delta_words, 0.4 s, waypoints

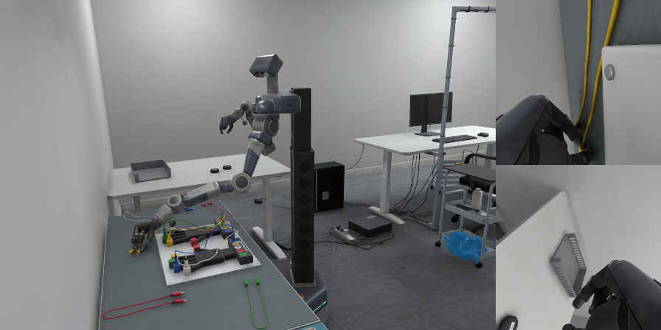R -165 378 2345, -20 77 61, -95 0 -31, 11, tips 16 28 125, 15 65 126, 6 43 74, -10 41 66, -21 39 60. L -466 680 1328, -8 61 -79, 100 4 -7, 0, tips 14 -39 124, 16 -60 127, 6 -44 71, -10 -40 63, -21 -39 57. Base. Camera 1451, -1 25 97, 100 4 0

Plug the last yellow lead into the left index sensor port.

R left 1 near 1 tipaway 0 close 1t500500500i500500500m500500500l500500500 L right 9 up 22 near 5 tipaway 3 ccw 3 tipright 1t502487495i503519493m500500495r500500495l500499496 B500500500
